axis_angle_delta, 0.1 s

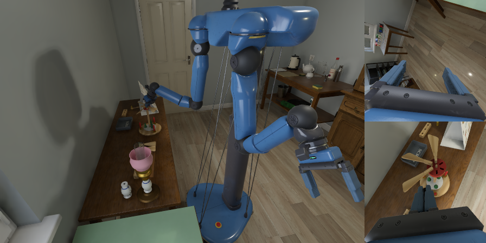R 402 -541 1055, 26 -53 -81, -90 -43 -1, 7. L 68 649 1229, -2 68 -74, 17 -72 -67, 94. Base. Camera 551 825 1668, -27 -82 -50, -94 33 -5

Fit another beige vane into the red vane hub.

right position: -1.0 -2.4 0.6; rotation: 0.00 0.08 -1.00 3.7; gripper: 0.0
left position: 0.0 0.0 0.0
base: 0.0 0.0 0.0
